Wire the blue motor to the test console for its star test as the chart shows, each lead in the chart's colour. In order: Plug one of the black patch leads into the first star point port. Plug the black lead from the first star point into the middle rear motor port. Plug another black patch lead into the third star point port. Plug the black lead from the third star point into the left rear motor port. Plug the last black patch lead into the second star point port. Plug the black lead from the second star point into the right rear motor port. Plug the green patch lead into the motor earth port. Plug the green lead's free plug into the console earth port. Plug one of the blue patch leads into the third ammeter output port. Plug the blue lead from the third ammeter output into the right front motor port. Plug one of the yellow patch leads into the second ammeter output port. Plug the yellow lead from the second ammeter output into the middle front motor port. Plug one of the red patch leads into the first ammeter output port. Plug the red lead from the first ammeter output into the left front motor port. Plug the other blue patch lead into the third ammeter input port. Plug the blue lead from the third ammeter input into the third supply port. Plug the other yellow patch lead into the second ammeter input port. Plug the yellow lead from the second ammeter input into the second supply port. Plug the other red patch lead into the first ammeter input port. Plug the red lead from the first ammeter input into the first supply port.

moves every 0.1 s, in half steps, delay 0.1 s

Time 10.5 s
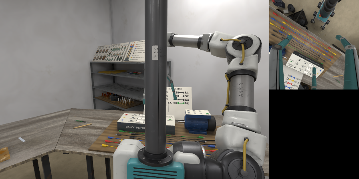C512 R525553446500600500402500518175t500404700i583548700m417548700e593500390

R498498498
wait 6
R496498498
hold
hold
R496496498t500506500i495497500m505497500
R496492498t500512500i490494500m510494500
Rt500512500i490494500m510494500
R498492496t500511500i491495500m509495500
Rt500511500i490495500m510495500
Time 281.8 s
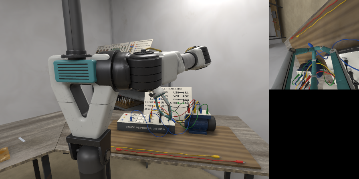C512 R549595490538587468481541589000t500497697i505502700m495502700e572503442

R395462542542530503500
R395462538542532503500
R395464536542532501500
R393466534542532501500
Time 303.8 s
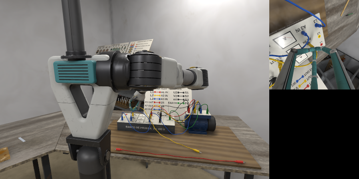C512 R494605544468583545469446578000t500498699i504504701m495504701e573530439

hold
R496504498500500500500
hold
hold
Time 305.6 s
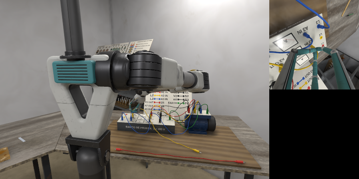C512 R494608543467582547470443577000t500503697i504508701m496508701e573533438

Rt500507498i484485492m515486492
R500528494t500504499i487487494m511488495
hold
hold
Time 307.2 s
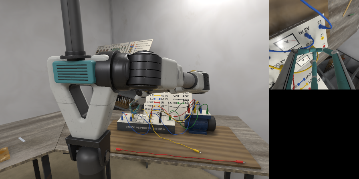C512 R495610543467582547470444577001t500501698i502511700m494505701e573534438

R500520496t500509497i486482493m518488492
R502520492t500510496i484481492m519487491
R502520494t500511495i483481491m521487490
Rt500512495i482480491m522486490
R500520496t500512495i480479490m524485489
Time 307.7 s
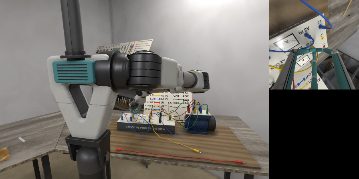C512 R495610543467582547470444577001t500502698i502511700m494505701e573533438

Rt500513494i479478489m525484488
Rt500514494i478478488m526483487
Rt500515493i476477487m528483486
Rt500516493i475476486m529482485
Rt500517492i474475485m530481484
Rt500518492i473475484m531481483
Rt500519491i472474483m533480482
Ri470473482m534479481
Rt500520490i469473481m535478480
R500518496t500521489i468472480m536478479
R500510498t500522489i467471479m538477478
R498500500t500523489i466471478m539476477
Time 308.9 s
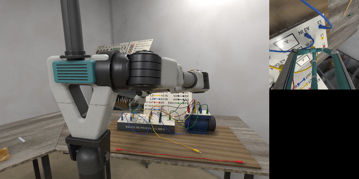C512 R495610543467582547470444577002t500503697i502510700m493505701e573533438

R498492502t500524488i464470477m540476476
R498490502i463472477
Rt500515492i474479484m530482483
R500496500t500497499i494491494m511494493
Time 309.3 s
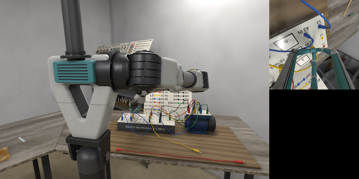C512 R495609543468583545469445578000t500501697i501508700m493503701e573532438

Rt500485502i509499499m496503498
R500496498t500493502i505496500m501501499
R504484490t500492502i509499501m496504500
R508464480t500491501i514502501m492505501
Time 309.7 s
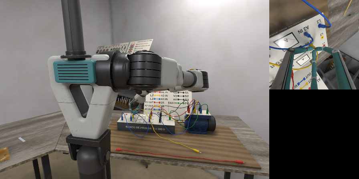C512 R495609543468583545470446578006t500491699i507507699m492504699e573532438

R519440464498500498500i515503500
R533418449496498496500t500495500i506503500m495503500
R547410435486496488500i499501500e541428467
R558412425478492480500i496500500e532414477
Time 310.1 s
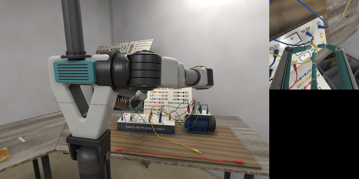C512 R500598537469584544468448579025t500482700i518509699m484509699e579526434

R568432416467488473500e526414479
R576454410463486471500
R580478410461486469500
R582494412461486467500
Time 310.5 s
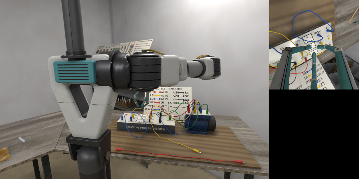C512 R514590521482595524455470584024t500482700i516509699m484509699e582514431

R580506416461486467500
R576512418459486467500
R574516422461488467500e494472506
R572520424461488467500
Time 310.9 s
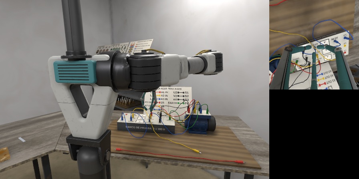C512 R528593507498600503446496584024t500482700i516509699m484509699e583509430

R572522424461488467500
R572526424461486467500
R572526424461486467500
R572528424461486467500
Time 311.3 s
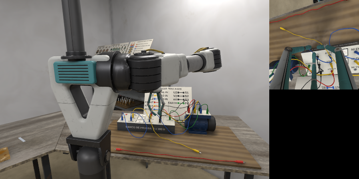C512 R541597494515597483442522578024t500482700i516509699m484509699e581507432

R570530424461488467500
R572534424461488467500e490506512
R572538422463486467500
R574542422463486467500
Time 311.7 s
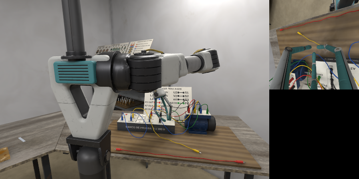C512 R552601483531589468442545568024t500482700i516509699m484509699e580508434

R574550420463486467500
R574560420463488467500
R570574424463488469500
R564586429465488471500
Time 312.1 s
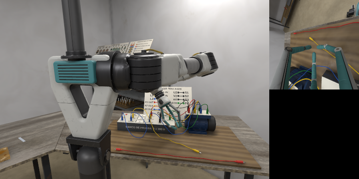C512 R565610470548575454448566553024t500482700i516509699m484509699e578514436

R553588441473490477500e480560516
R539582455484492484500e486552508
R525568469492496492500e492540502
R516554480e494530502
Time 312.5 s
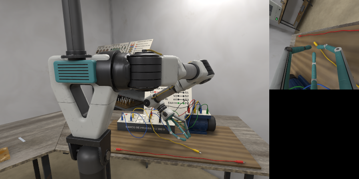C512 R574623461558563448453578542024t500482700i516509699m484509699e575522438

R508534490e498522498
Re500512498
hold
hold
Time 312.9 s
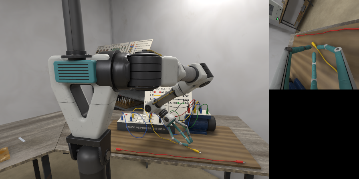C512 R575627460558563448453578542024t500482700i516509699m484509699e575525438

hold
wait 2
R506506492500506500500t500501500
R516514486500512500500t500506498i493496498m507496498
R520522484500516500500t500502500i498499500m502499500
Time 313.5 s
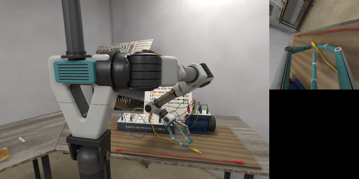C512 R576628459557563447454578543020t500484699i514508699m486508699e575525437

R518524486500514500500t500503499i497498499m503498499
R510524490500510500500t500510497i489493496m511494496
R502524494t500502500i498499500m502499500
R498522498t500506498i491495497m509495497
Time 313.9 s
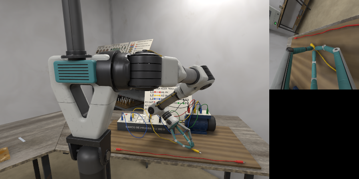C512 R578632457553563443457578546002t500492697i506503697m494503697e576528436

R496518500t500494503i506504503m494504503
R498512498t500495502
R498506498m493504503
Ri504503501m494505502
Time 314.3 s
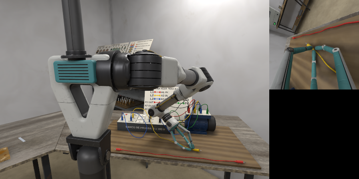C512 R578634458553563443457578546011t500486699i509504698m491504698e575530437

Rt500503500i500501501m500502501
Rt500505500i498500501m502500501
Rt500505500
Rt500505500i496500501m503500501
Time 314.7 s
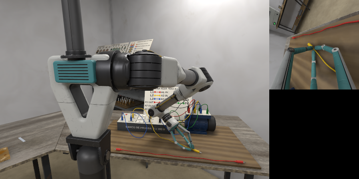C512 R578634458553563443457578546005t500491699i508502699m492502699e575530437

Rt500505500i496500501m504500501
Rt500505500i496500501m504500501
Rt500506500i494499500m506499500
Rt500507499i493498499m507499499
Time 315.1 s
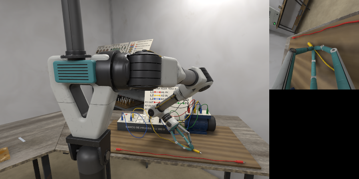C512 R578634458553563443457578546002t500493701i507502700m493502700e575530437

Rt500508499i493498499m508498499
Rt500508498i492498499
Rt500509497i491497497m509497497
Rt500518492i481491491m519491491
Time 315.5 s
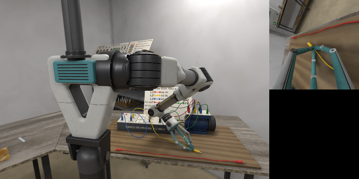C512 R578634458553563443457578546000t500493702i506501701m493501701e575530437

Rt500525488i472486485m528486485
Rt500527488i470484484m531484484
R498498496t500522491i476487488m525488488
R498492498t500516494i483491493m517492493
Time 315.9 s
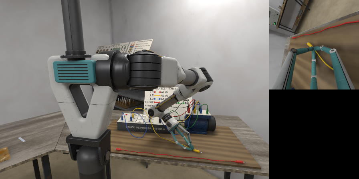C512 R578634458553563443457578546000t500495701i504502700m495501700e575530437

R498484498t500512496i488494495m513494495
R498468498m513494495
R498450498t500513495i486492494m514493494
R498426498t500514495i485491493m516492493e520454488
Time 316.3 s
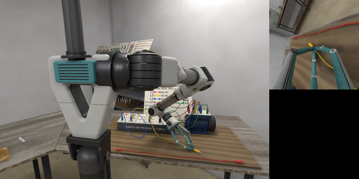C512 R578631457553563443457578546000t500496701i505503701m495503701e576528436

R496412498t500515494i483490492m517491492e522446486
R498426498t500516494i482489492m518490492
R496454498i481488491m520489491
Rt500517493i479487490m521488490
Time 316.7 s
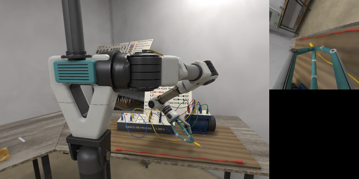C512 R578620457553563443457577546000t500496701i505503701m495503701e579521434

Rt500518492i478487489m522487489
Rt500520491i476486488m524487488
Ri475485487m525486487
Rt500521491i474484486m526485486
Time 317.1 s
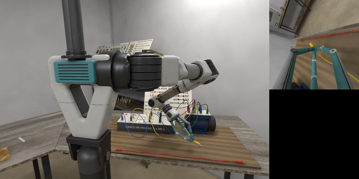C512 R578619457553563443457578546000t500497700i504503701m495503701e579520434

Rt500522490i473483485m528484485
R494490502502502498500t500523490i471483485m529483485
R486468510506504498500t500524489i470482484m530483484
R473442525512508500500t500525488i469481482m531482482
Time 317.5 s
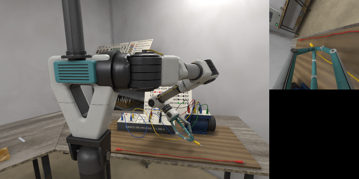C512 R578618458553563443458578547000t500497700i504503701m495503701e579520434

R453424545518514500500t500526488i468480482m532481482e494452510
R435420563526520499500t500527487i466480480m534480480e481434526
R420424578530526499500t500528487i465479480m535480480e469434535
R412430584534528499500t500529486i464478479m536479479e467444535
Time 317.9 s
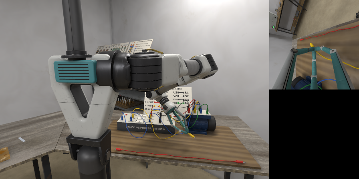C512 R569607467548570447462571559000t500497700i504503701m495503701e577511437

R408436584536530501500t500530485i463478477m537478477e469458531
R406440582538530501500t500531484i462477476m538478476e471464527
R406442578540530501500t500532484i461476475m539477475
R404446576540532501500i460476475m540477475
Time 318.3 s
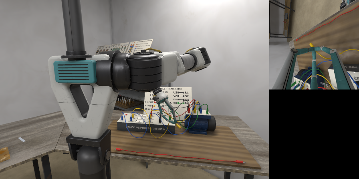C512 R555599481540580455473557577000t500497700i504503700m495503700e572505442

R404450572540532499500
R404454570540532501500
R405456566540530499500
R405460564540530501500e470474521
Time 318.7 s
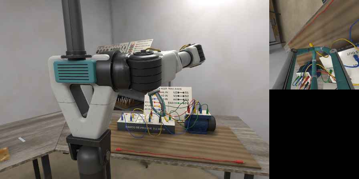C512 R540592493533588467488539591000t500497700i504503700m495503701e567501446

R403462560540530501500
R403464558540532501500
R401464556540532501500
R401468554540532501500
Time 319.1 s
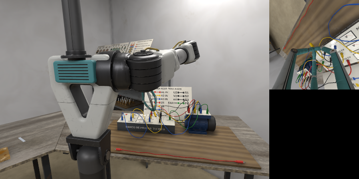C512 R525587504529594481504518598000t500498700i504503700m495503701e562497449

R401470552540530501500
R399472552540530501500e455484527
R397474552540530499500e451490529
R395476554540530499500e447498531
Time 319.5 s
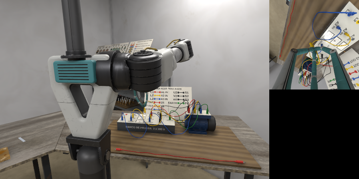C512 R509583513527596497520497598000t500498700i504503700m495503701e555494453

R393480554540530501500
R393484556540530501500
R391486558540532501500
R389492562540532501500
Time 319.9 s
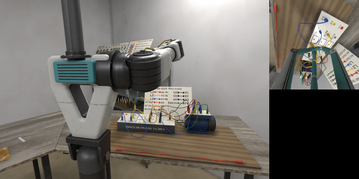C512 R493581523528595513536477590000t500498700i504503700m495503701e545495459

R389498568540532501500
R396512574540530499500e399520536
R414534582540530499500e403534532
R436556583538528499500e415546526
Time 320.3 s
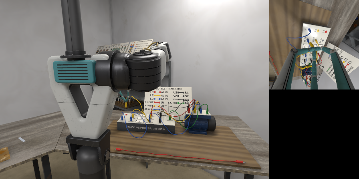C512 R477582536531591527551460576000t500498700i504503700m495503701e529498465

R468576571532522499500e438558519
R493586552524516501500
R509580532516508500500
R512564518
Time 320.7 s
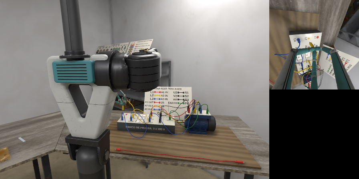C512 R474594547535586536559450563000t500498700i504503700m495503701e521507468

R506538508
R502518502502500500500
hold
hold
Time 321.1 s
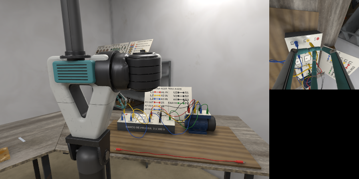C512 R475599548535586538559448562000t500498700i504503700m495503701e521510468

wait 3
R494510496
R492520496
R494524496
R500520500
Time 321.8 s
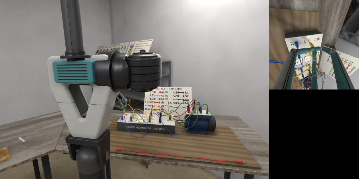C512 R475601548535586538559448562000t500498700i504503700m495503701e520512468

R504516500
R506514502
R502514502
R496514502
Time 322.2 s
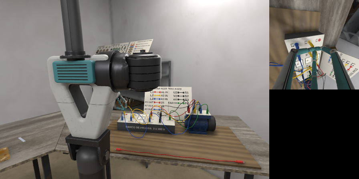C512 R476604548535586538559448562000t500498700i504503700m495503701e520514468

hold
hold
hold
hold
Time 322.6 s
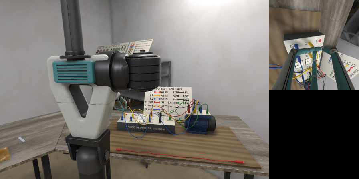C512 R475605548535585538559448562000t500498700i504504700m495503701e520515468

hold
R496512496t500539478i452471466m548472466
R494522494t500541477i450470464m550470464e494512500
R492530492e488514502
R492532492t500540477i450469463m550470463
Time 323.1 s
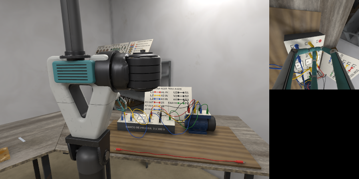C512 R475606548535585538559448562000t500499699i504504700m496504700e519515468

R494534494
R496532496
R498526496
hold
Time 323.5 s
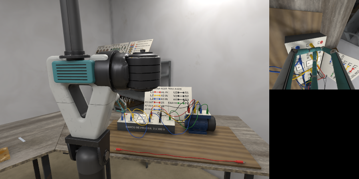C512 R474609548536585539558447562000t500501697i503506700m496506700e518517468

hold
Rt500536480
hold
hold
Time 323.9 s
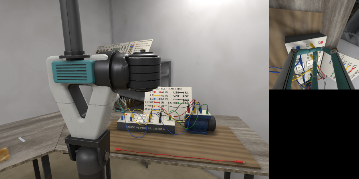C512 R474609548536585539558447561000t500502697i503506700m496506700e518517468

R500512498
R502500500
R502494502
R502490502i451468464m549468465
Rt500525487i463475475m537475476
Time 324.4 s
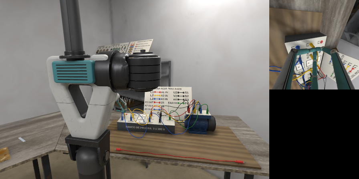C512 R475608548535585538559448562000t500501697i503505701m496506700e518516468

R500498500t500503497i488489491m513490492
Rt500487502i507501499m494501499
R498498498t500495502i502499500m498499500
R492484490t500492502i507502501m493503501
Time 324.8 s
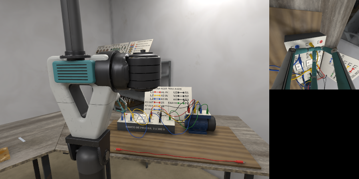C512 R475608548535586538559448562005t500492700i507504700m492504699e519516468

R484464482t500490500i511506500m489506500
R475438471500502502500m490506500e506460500
R467418457498504506500t500495500i505503500m495503500e512448498
R467408441494510516500i500501500m500500501e532446493
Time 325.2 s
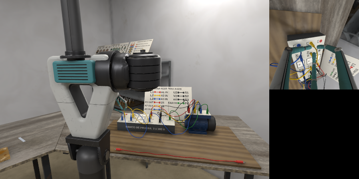C512 R472599544534586537560450562026t500482699i517510700m483510699e520511468

R470414429491516528500i499500500m501500500e550452489
R484434416489522536500e574468482
R496456408487526540500i499499500
R508480404485526542500
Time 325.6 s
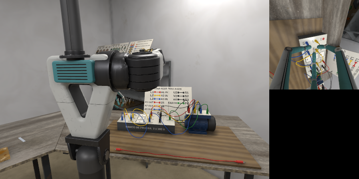C512 R468590533523592531573463558025t500481700i517510699m484509699e530505465

R514496404485526542500
R520508408485526542500
R522514409485524542500
R524520411485526542500
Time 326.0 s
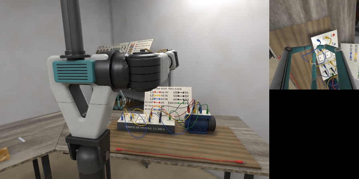C512 R470591517504598522586486548025t500481700i516509699m484510699e548509459

R526522413487524542500e609542436
R526524415487526542500
R528524415487524542500
R528524415485524542500
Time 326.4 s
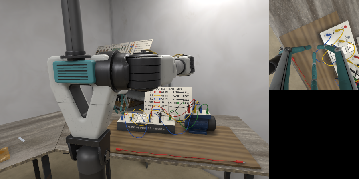C512 R473594504484597516593509536025t500481700i516509699m484510699e565516448

R530524415485524542500
R530526415485526542500
R532528415487526542500
R532530415487526542500
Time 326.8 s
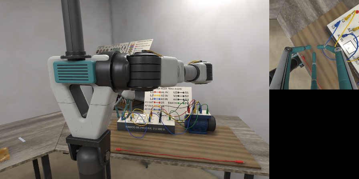C512 R477598491464592512592533522025t500481700i516509699m484510699e580524432

R532532413487524542500
R530536411487524542500e571530362
R530540411487524542500e563524359
R528548411487524542500
